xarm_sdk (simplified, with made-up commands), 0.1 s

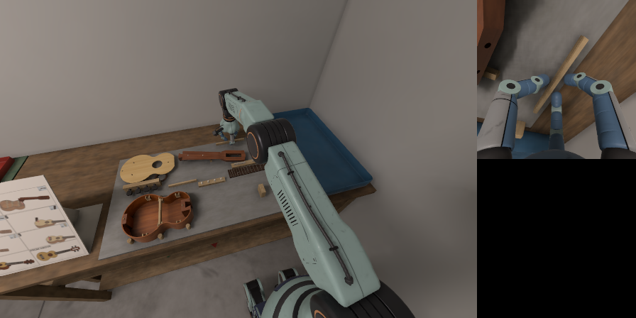R 697 63 30, 9 1 -100, 100 1 9, 27, tips 0 -21 147, 19 11 147, -19 11 147. Base. Camera 47 190 667, 62 -16 -77, -26 -97 0
arm.set_servo_cartesian([697.1, 63.1, 29.9, 174.7, -0.3, 90.6])
arm.set_gripper_position(160)
arm.move_thumb(0.0, -21.1, 146.7)
arm.move_index(18.6, 10.9, 147.1)
arm.move_middle(-18.5, 10.8, 147.0)
base.move(0.0, 0.0, 0.0)

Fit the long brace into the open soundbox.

arm.set_servo_cartesian([697.1, 63.4, 29.7, 174.7, -0.3, 90.6])
arm.set_gripper_position(115)
arm.move_thumb(0.0, -16.1, 146.7)
arm.move_index(13.6, 7.9, 147.1)
arm.move_middle(-13.5, 7.8, 147.0)
base.move(0.0, -0.1, 0.0)
